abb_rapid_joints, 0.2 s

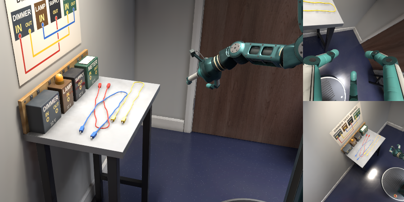R joints 34 -23 100 38 -35 62, 343 -187 109, 38 -65 -66, -76 -62 17, 74, tips 0 -51 153, 37 21 153, -37 21 153. Torso joints 820. Base. Camera 166 1075 672, 26 -84 -47, -95 -30 3
MoveAbsJ [33.8,-22.9,100.0,38.3,-34.6,61.6], vmax, fine, tool0;
g_MoveTo 74.0;
Set_thumb [0.0,-51.5,152.9];
Set_index [36.6,21.1,152.9];
Set_middle [-36.6,21.1,152.9];
Set_torso [819.9];
Set_base [0.0,0.0,0.0];

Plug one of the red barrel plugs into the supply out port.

g_MoveTo 53.4;
Set_thumb [0.0,-40.5,152.9];
Set_index [25.6,15.1,152.9];
Set_middle [-25.6,15.1,152.9];
